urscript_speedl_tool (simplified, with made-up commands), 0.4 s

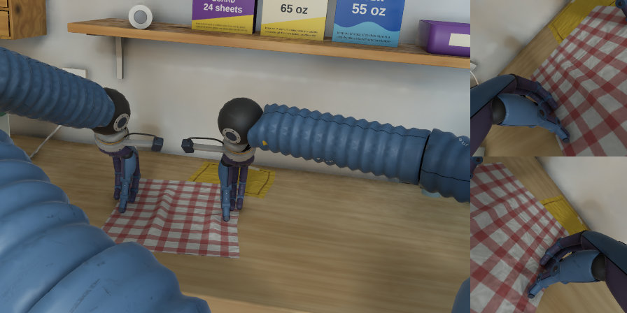R 15 453 1012, 0 100 -5, 3 5 100, 39, tips 15 14 144, 23 69 142, 6 68 142, -10 69 137. L -202 453 1020, 0 100 -4, -3 -4 -100, 40, tips 15 -14 144, 23 -69 142, 6 -69 142, -10 -69 137. Camera 469, 2 31 95, 100 -7 0

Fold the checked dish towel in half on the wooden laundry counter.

right: speedl(in_tool([0.000, 0.000, -0.002, 0.00, 0.00, 0.00]), a=5)
right: rq_move(199)
right: set_thumb([0.000, 0.012, 0.001])
right: set_index([0.000, -0.010, 0.002])
right: set_middle([0.000, -0.011, 0.002])
right: set_ring([0.000, -0.014, 0.000])
left: speedl(in_tool([0.001, 0.000, 0.000, 0.00, 0.00, 0.00]), a=5)
left: rq_move(200)
left: set_thumb([0.000, -0.010, 0.001])
left: set_index([0.000, 0.012, 0.000])
left: set_middle([0.000, 0.015, 0.001])
left: set_ring([0.000, 0.014, 0.000])
